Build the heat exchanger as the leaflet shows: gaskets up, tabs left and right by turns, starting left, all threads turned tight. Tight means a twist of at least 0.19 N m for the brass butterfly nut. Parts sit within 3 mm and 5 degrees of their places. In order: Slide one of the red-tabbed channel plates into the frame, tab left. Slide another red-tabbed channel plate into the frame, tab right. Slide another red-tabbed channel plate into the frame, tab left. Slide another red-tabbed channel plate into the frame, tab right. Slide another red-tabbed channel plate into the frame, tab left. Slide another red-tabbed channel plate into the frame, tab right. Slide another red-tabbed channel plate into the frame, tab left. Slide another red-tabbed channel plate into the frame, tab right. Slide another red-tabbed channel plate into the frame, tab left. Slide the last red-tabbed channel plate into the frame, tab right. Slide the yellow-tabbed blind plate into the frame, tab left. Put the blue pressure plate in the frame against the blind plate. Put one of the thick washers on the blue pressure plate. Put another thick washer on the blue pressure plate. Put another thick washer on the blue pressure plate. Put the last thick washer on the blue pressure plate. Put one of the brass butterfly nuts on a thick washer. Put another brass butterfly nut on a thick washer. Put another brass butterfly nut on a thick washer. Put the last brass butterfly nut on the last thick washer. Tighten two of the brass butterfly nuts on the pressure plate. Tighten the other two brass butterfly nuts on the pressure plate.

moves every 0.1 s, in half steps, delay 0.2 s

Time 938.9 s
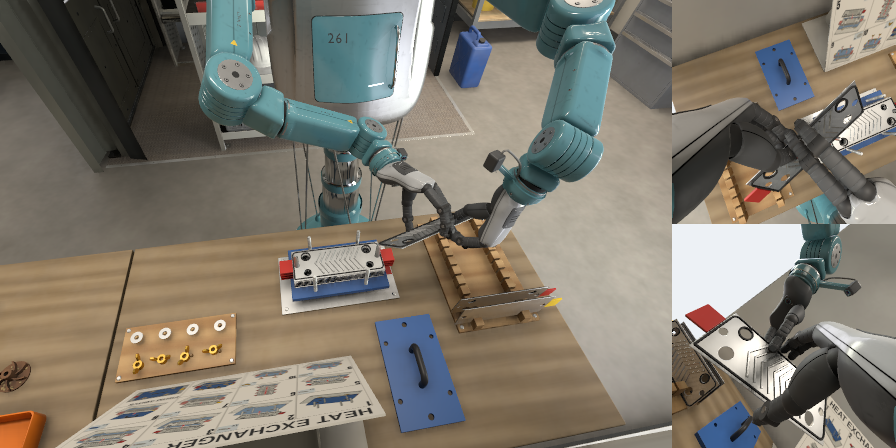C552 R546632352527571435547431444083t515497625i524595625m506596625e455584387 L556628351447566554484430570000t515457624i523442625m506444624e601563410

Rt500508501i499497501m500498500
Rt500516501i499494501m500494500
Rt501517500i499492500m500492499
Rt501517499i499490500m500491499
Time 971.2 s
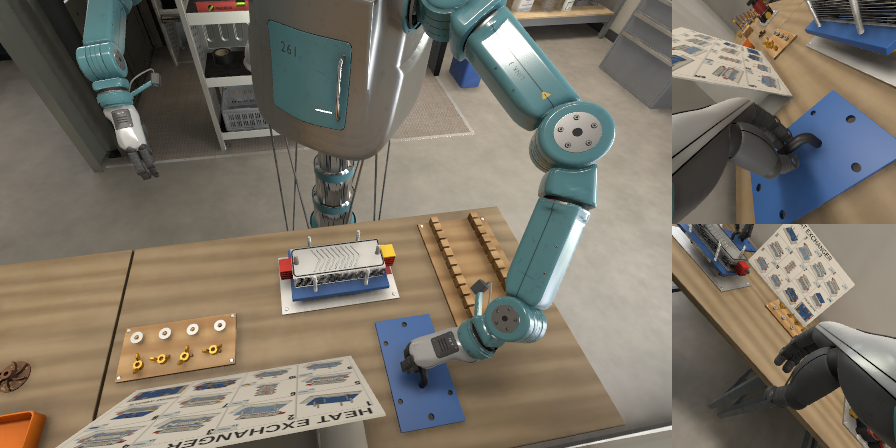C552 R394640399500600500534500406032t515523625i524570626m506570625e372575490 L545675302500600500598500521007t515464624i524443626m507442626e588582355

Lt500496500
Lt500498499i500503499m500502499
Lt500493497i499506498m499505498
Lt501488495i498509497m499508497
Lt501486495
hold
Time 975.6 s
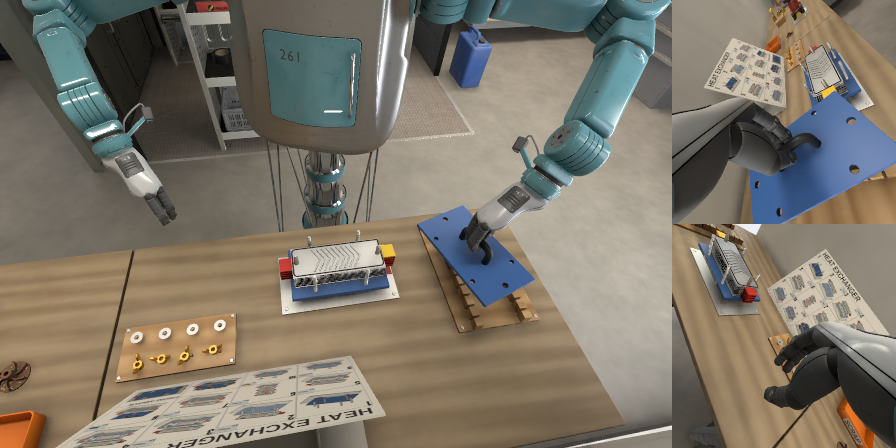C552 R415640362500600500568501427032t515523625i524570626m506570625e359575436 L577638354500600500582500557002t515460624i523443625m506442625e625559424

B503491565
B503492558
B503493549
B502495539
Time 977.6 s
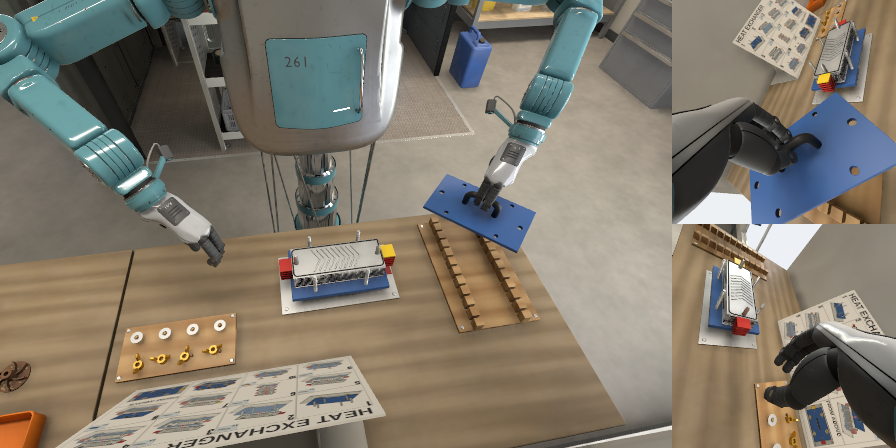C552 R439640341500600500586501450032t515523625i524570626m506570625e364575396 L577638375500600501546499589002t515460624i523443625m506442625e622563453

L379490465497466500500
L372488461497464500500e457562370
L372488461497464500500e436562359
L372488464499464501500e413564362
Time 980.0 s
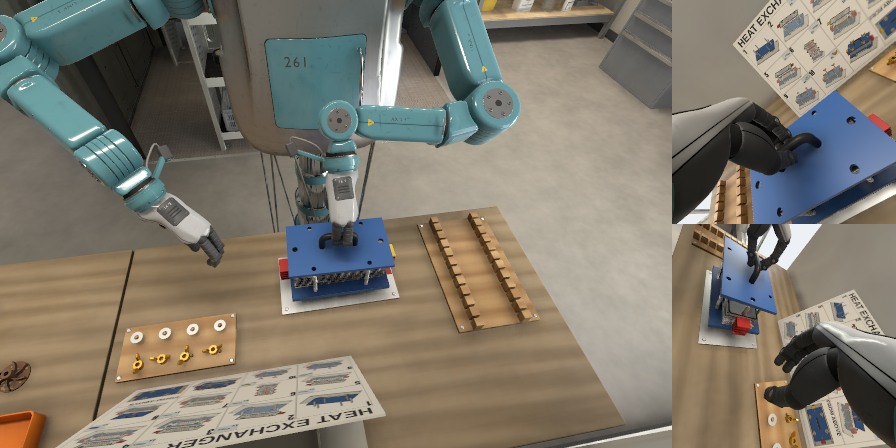C552 R439640341500600500586500450032t515523625i524570626m506570625e364575396 L503642353500600500478500598002t515460624i523443625m506442625e570595391

L499494501
L499498501499498499500
L500506503499496499500
L500510503
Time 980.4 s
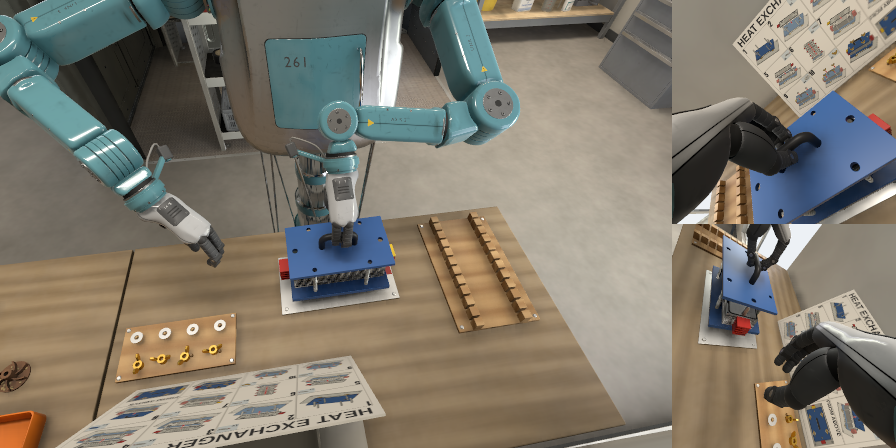C552 R439640341500600500586500450032t515523625i524570626m506570625e364575396 L503642353500600500478500598002t516460623i523443625m507443625e570595391

L499516501499498501500
L499518501e500508506
L500518503497500500500e501506504
L500516503496500501500e501506504
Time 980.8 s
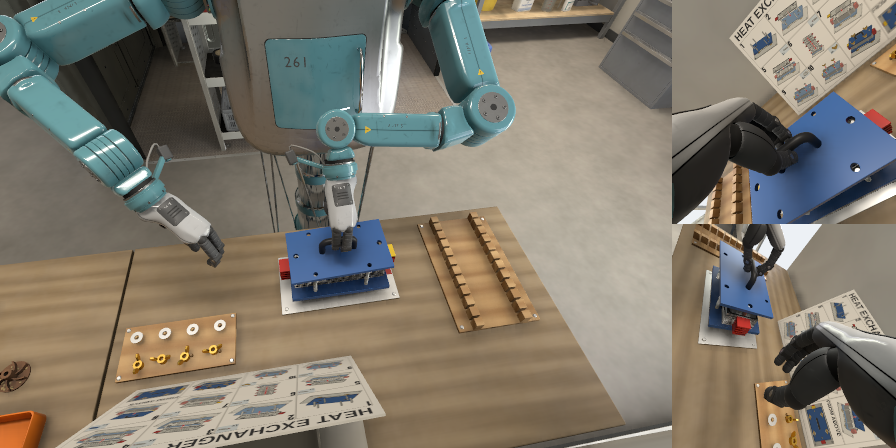C552 R439640341500600500586500450032t515523625i524570626m506570625e364575396 L503648353500600500476500597002t516460623i523443625m507443625e570598392

L501510501e501506504
L501502501e500502503
L500496500497500500500
hold
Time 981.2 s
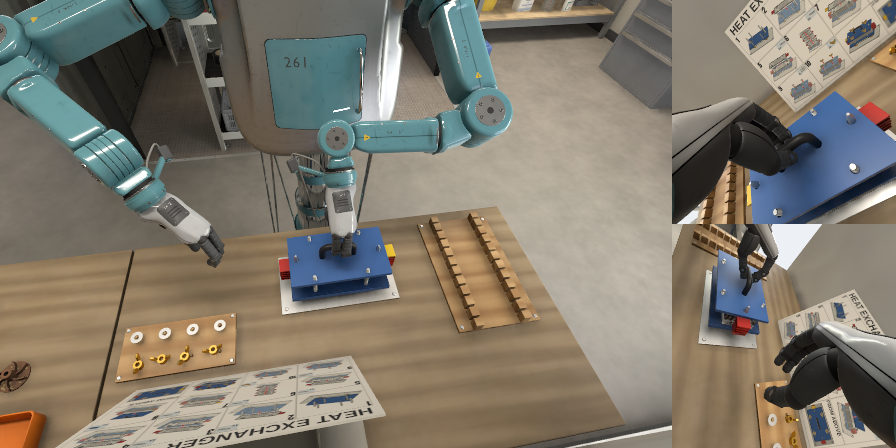C552 R439640341500600500586500450032t515523625i524570626m506570625e364575396 L503652354499600498476502597002t516460623i523443625m507443625e570600394

hold
L500492503
L500502503t501491497i499506498m499505498
Lt500497499i500502499m500502499
Lt500501500i500499500m500499500
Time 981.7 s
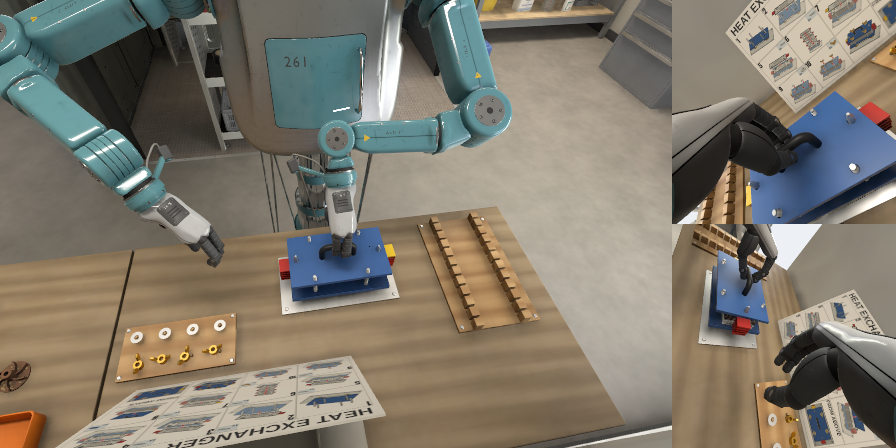C552 R439640341500600500586500450032t515523625i524570626m506570625e364575396 L503652354499600497476503597002t516460623i523443625m507443625e570600394

L500500500t500502500i500498500m500498500
Lt500502500i500498500m500497500
Lt500502500i500497500m500497500
R500500500 L501498501t500506500i500494500m500494500
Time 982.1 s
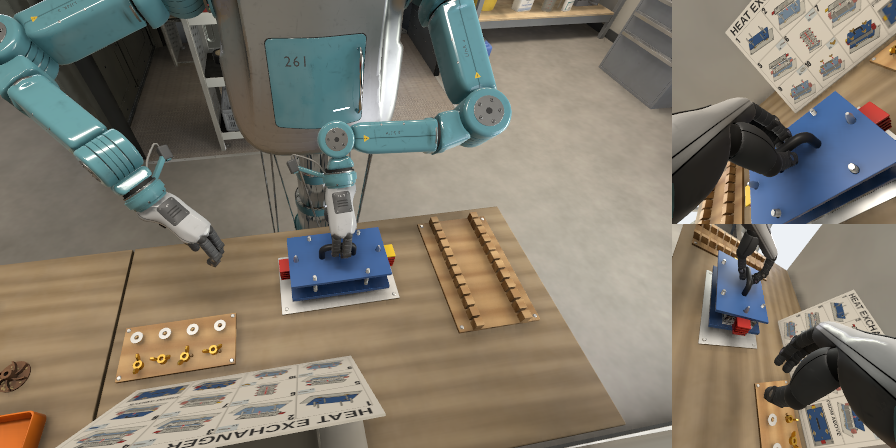C552 R439640341500600500586500450032t515523625i524570626m506570625e364575396 L503652353499600497476503597006t515462623i524441625m507441625e570600394

R502508493500498500500 L501492501t500513501i500490500m500490500
R502522484500496500500 L501482501t500512501i500491500
R502544465500494500500 L500470500t500509500e500484489
R504566446500490500500 L501462501t500504500
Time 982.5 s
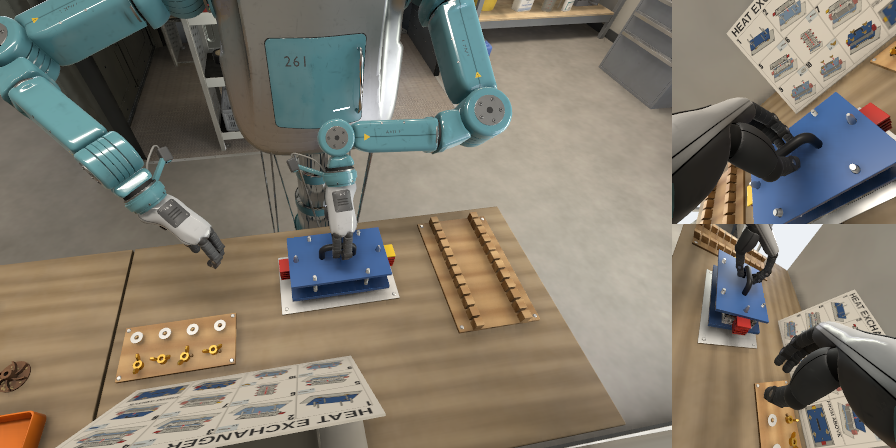C552 R440642340500600500587500451032t515523625i524570626m506570625e365576395 L503650354499600497476503597026t515472624i524432625m507432625e570600394

R506582437500486500500 L511458503501504499500t500502500
R508586435499486499500 L527460508501510499500
R507582444497490500500 L555466517501520499500
R504572458499492501500 L583472526503530500500e611460539
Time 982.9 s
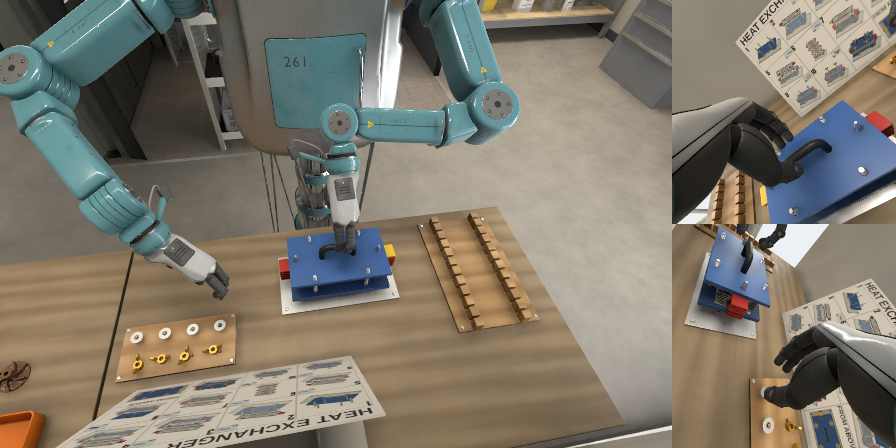C552 R441658327501600501591500459032t515523625i524570626m506570625e375587386 L506642355500600497479503598032t515476624i524430625m507430625e574595392

R502550479 L605478533503538500500e633448562
R500528492 L614480536501542499500e636440586
R499514499 L613480539501542499500e626434607
L612480537501542499500e611426621
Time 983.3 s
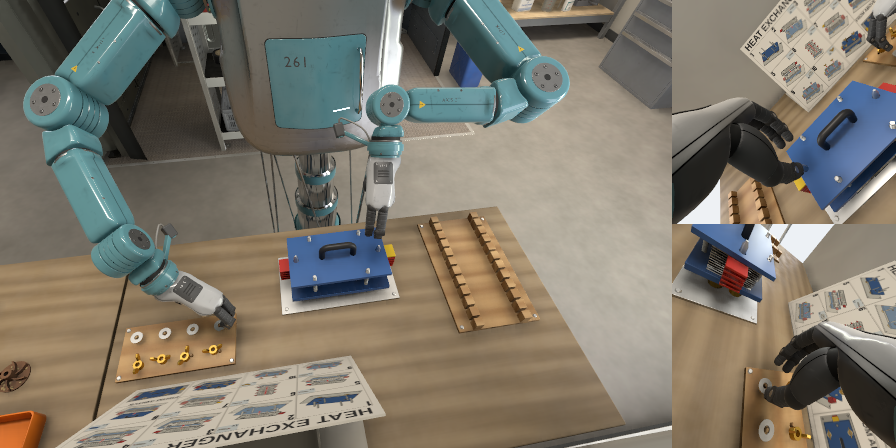C552 R442670321500600501593500462032t515523625i524570626m506570625e383594383 L526637361500600498505502600032t515477624i524430625m507430625e599585405

L611482536501540499500
L604484531503538500500
L577488523503528500500
L549490514500518500500
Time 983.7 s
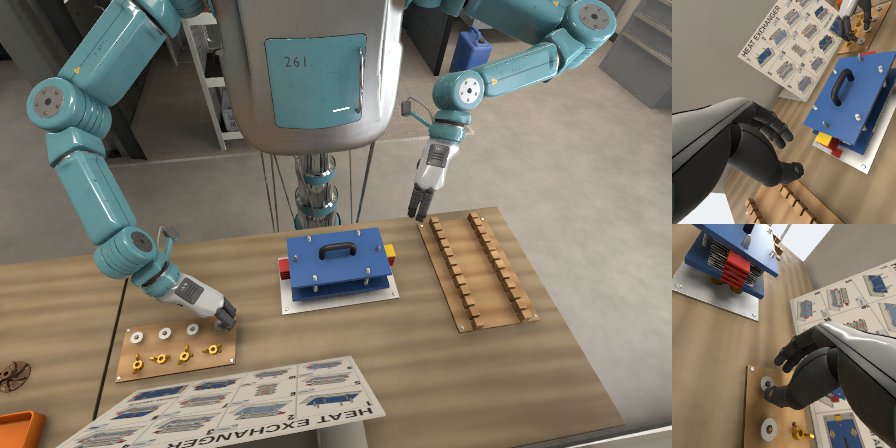C552 R442670321500600500593500462032t515523625i524570626m506570625e383594383 L549633369500600499535501594032t515477624i524430625m507430625e619571431

R499500499 L524496505
hold
hold
L500500500
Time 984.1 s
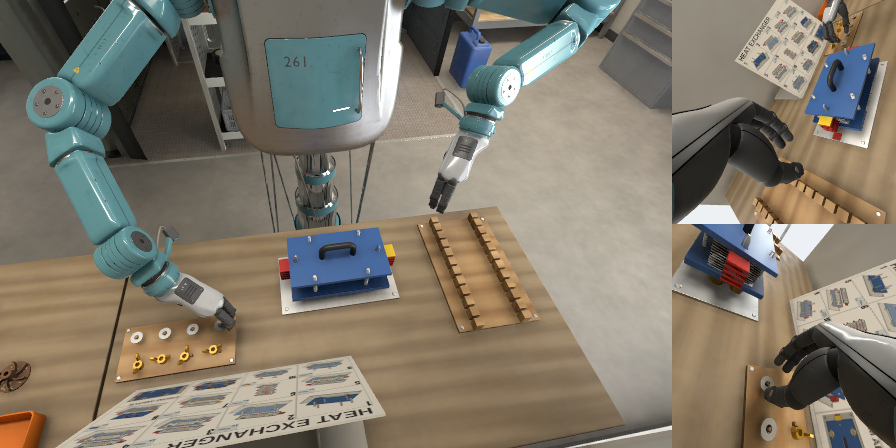C552 R442670321500600500593500462032t515523625i524570626m506570625e383594383 L556631371500600499542501591032t515477624i524430625m507430625e621567439

hold
R499508499
R500518497
R500530497499498499500
R499536496t500504500i500496500m500497500
R497532497t500506500i500494500m500495500
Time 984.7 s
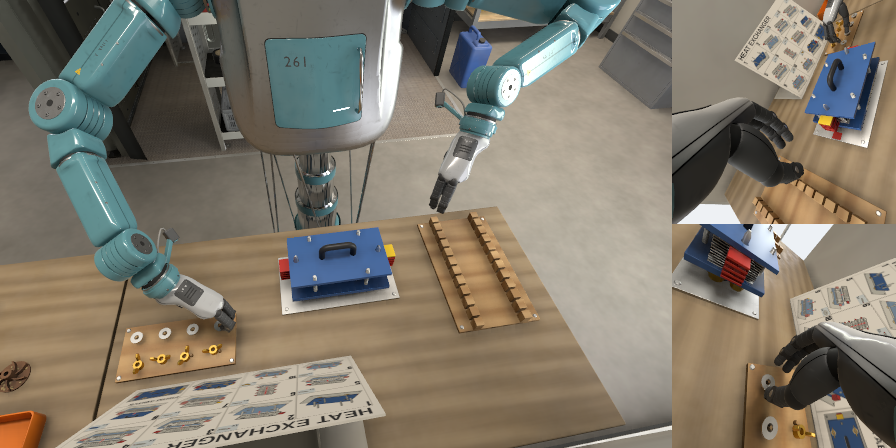C552 R441673321500600500593500462032t515523625i524570626m506570625e385596383 L556631371500600499542501591032t515477624i524430625m507430625e621567439

R500522500t500506500i500493500m500495500
R500512500t500506500i500493500m500495500
Rt500505500m500495500
Rt500503499i500497499m500499500
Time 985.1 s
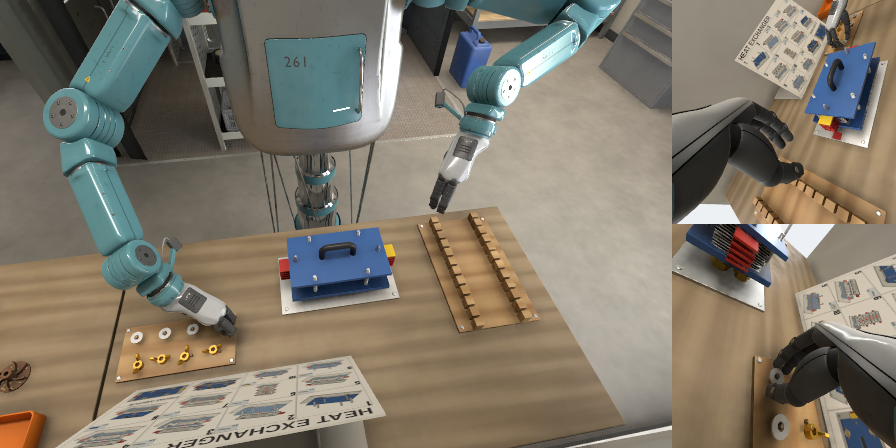C552 R441679320501600500593499463021t515529625i524564626m506565625e388599383 L556631371500600499542501591032t515477624i524430625m507430625e621567439

R500500500t501508497i499496498m500499499
R500490500t501512496i499494498m500497498
R503474500t501512496i499494498
R511446503i499493498m500496498
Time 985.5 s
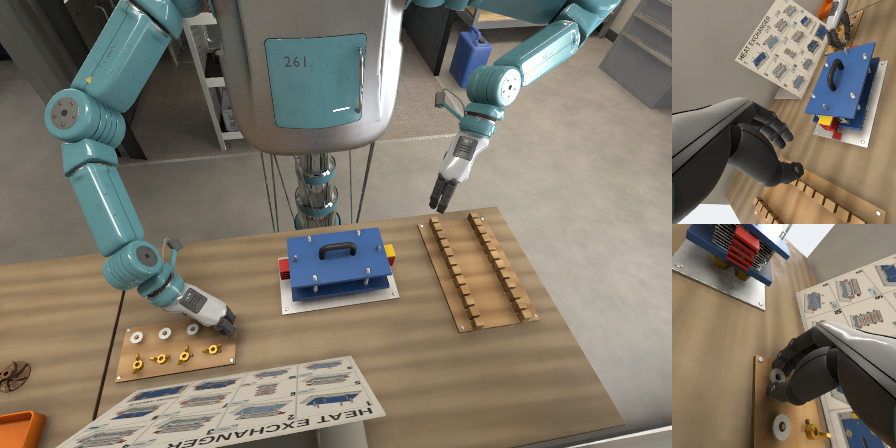C552 R441679320500600500593499463017t515531624i524562626m506563625e387598383 L556631371500600499542501591032t515477624i524430625m507430625e621567439

R524424508i498492497e472458494
R551412513
R574408521t502511497
R591408527500498500500
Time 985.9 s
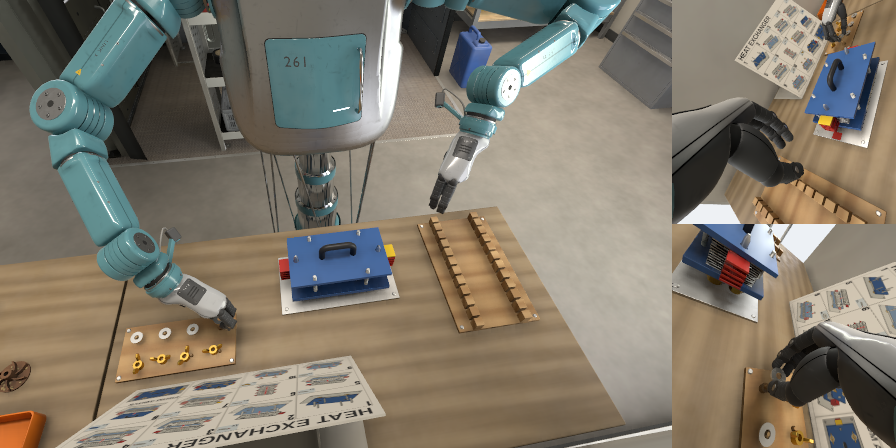C552 R445666321500600499593499463016t515531624i524562625m506562624e382591382 L556631371500600499542501591032t515477624i524430625m507430625e621567439

R598412528
R607426529
R614446530503498500500
R622470533
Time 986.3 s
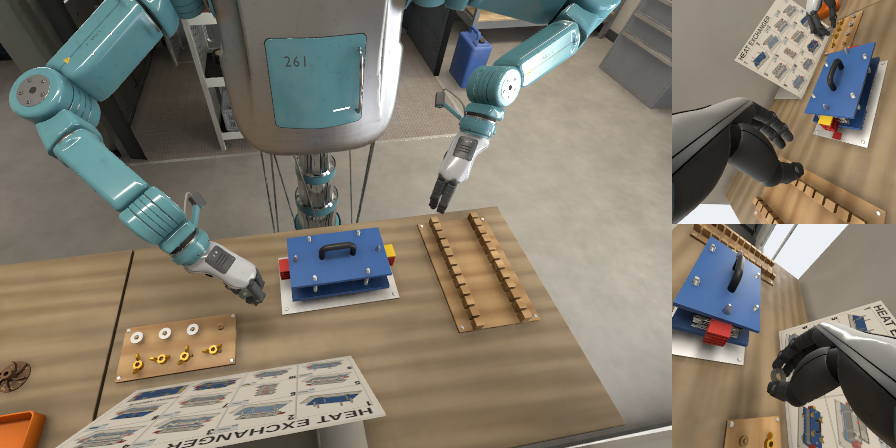C552 R464647327500600499593499464016t515531624i524562625m506562624e386587376 L556631371500600499542501591032t515477624i524430625m507430625e621567439

R628488536e583516460
R631498536499498499500e593518465
R629500535499498499500
R619512533
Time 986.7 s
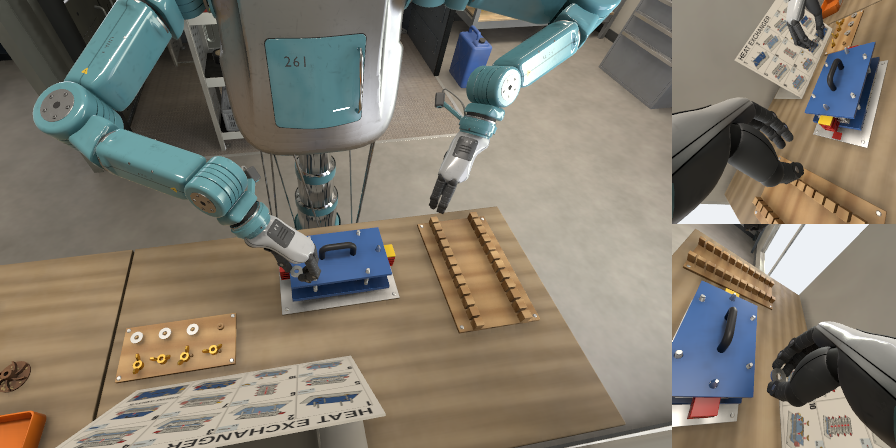C552 R491641335500600500594500465016t515531624i524562625m506562624e404590368 L556632371500600499542501591032t515477624i524430625m507430625e621567439

R604524528
R574540521500498500500
R546550514
R522542506
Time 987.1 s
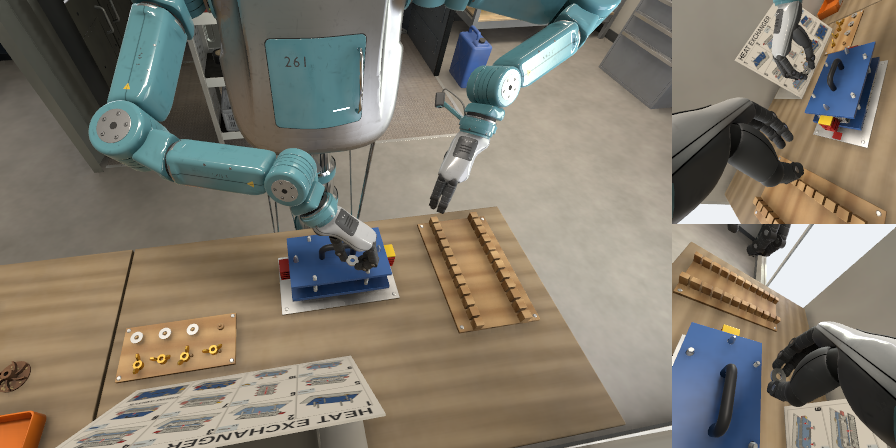C552 R515645341500600500594500466016t515531624i524562625m506562624e423595366 L556631371500600499542501591032t515477624i524430625m507430625e621567439

R508526503
R503512500
R500504500
hold
